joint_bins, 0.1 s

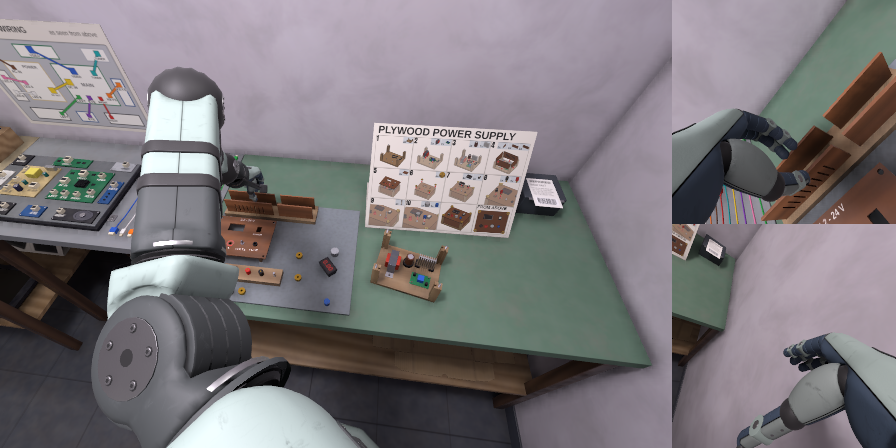R joints 166 -1 -85 100 -79 -37 -11, 332 -452 550, 0 0 -100, 100 0 0, 81, tips 13 -10 103, 18 89 104, 3 90 105, -11 90 102. L joints 118 48 -35 81 -22 9 -13, 401 635 118, -1 -1 -100, -82 -58 1, 23, tips 12 -22 105, 20 -57 105, 5 -57 105, -8 -33 55. Torso joints 838. Base. Head 43 52. Camera 108 53 765, 45 42 -79, 69 -73 0

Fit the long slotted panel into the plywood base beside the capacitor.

128 128 128 128 128 128 128 255 128 128 128 128 128 128 128 128 128 128 128 128 126 132 127 121 125 124 128 72 128 128 128 128 128 128 128 128 128 128 128 128 128 128 128 128 128 128
